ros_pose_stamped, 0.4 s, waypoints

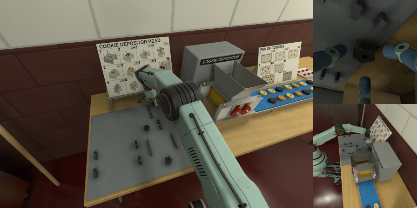R 679 10 825, 16 -27 -95, 99 3 15, 56, tips 0 -36 147, 31 18 147, -31 18 147. Base. Camera 56 186 1437, 68 -21 -70, -29 -96 0
pose: {position: {x: 0.6793, y: 0.0102, z: 0.8249}, orientation: {x: 0.696, y: 0.701, z: -0.040, w: 0.151}}
gripper: {position: 0.0558}
thumb: {thumb_x: 0.0000, thumb_y: -0.0362, thumb_z: 0.1467}
index: {index_x: 0.0309, index_y: 0.0179, index_z: 0.1466}
middle: {middle_x: -0.0309, middle_y: 0.0181, middle_z: 0.1466}
base: {forward: 0.0000, left: 0.0000, turn_left: 0.000}

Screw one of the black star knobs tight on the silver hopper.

pose: {position: {x: 0.6789, y: 0.0097, z: 0.8062}, orientation: {x: 0.696, y: 0.701, z: -0.040, w: 0.152}}
gripper: {position: 0.0565}
thumb: {thumb_x: 0.0000, thumb_y: -0.0365, thumb_z: 0.1462}
index: {index_x: 0.0313, index_y: 0.0180, index_z: 0.1467}
middle: {middle_x: -0.0312, middle_y: 0.0184, middle_z: 0.1467}
base: {forward: 0.0001, left: -0.0002, turn_left: 0.000}
